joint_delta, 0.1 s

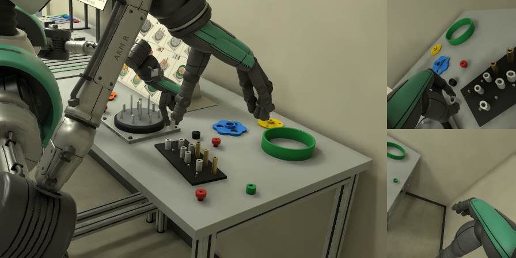R joints 20 81 45 116 92 -111 21, 343 -416 1213, 0 0 -100, 100 0 0, 96, tips 15 -12 123, 21 106 124, 4 106 125, -13 107 122, -28 104 102. L joints 60 63 -58 128 43 -82 64, 476 198 919, 0 0 -100, -100 -8 0, 3, tips 15 -33 124, 16 -58 126, 7 -44 66, -10 -40 58, -21 -40 53. Torso joints 236. Base. Camera 88 -1000 1469, 32 85 -41, 94 -32 7

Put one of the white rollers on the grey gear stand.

L495594543512575550448497t501489497i502511496m500500497r500499499l500499498 B500500500
